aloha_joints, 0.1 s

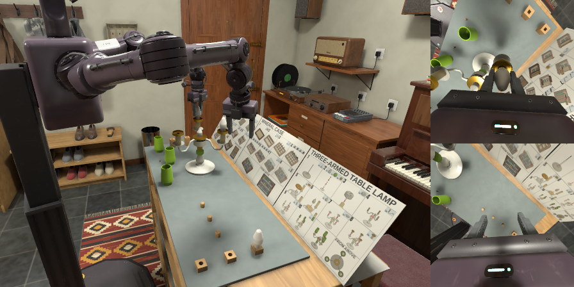R joints 120 64 -117 94 -76 13 88, 531 -361 369, 18 11 -98, 53 -85 0, 68. L joints 102 6 -132 47 -66 36 -117, 647 152 280, -1 0 -100, 95 33 -1, 33. Torso joints 878. Base. Camera -22 -1033 714, 50 76 -41, 84 -55 1
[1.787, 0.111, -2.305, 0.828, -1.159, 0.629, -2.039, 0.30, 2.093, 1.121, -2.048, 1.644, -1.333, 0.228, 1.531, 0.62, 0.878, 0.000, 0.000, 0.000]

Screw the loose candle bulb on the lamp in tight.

[1.821, 0.102, -2.385, 0.867, -1.081, 0.694, -2.410, 0.21, 2.095, 1.121, -2.047, 1.644, -1.336, 0.229, 1.531, 0.62, 0.877, 0.000, 0.000, 0.000]
